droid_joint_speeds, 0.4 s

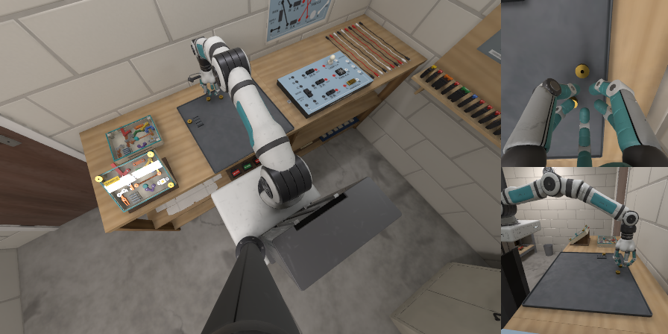R joints 4 69 49 0 62 52, 781 -49 59, 0 0 -100, 56 -83 0, 34, tips 0 -25 146, 24 -8 147, 14 20 147, -15 20 147, -24 -8 147. Torso joints 765. Base. Camera -8 158 825, 31 -19 -93, -51 -86 0

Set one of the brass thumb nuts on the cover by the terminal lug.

[0.10, 0.00, -0.02, 0.00, 0.02, -1.63, 0.79, 0.000, 0.000, 0.000, 0.000, 0.000, 0.000, 0.000, 0.000, 0.000, 0.000, 0.000, 0.000, 0.000, 0.000, 0.000, 0.000, 0.000, 0.000, 0.000]
